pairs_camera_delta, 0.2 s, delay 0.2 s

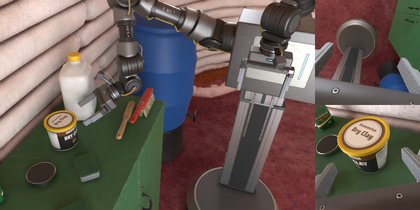R -274 28 1052, -83 56 1, -36 -55 75, 110. L 302 -46 825, -3 81 59, -94 -23 26, 110. Camera 768, 3 -81 -59

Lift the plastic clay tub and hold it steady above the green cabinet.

R: position x=-44 y=+67 z=+24 rotation rx=+0.1 ry=-0.4 rz=-0.6 | L: position x=+0 y=+0 z=+0
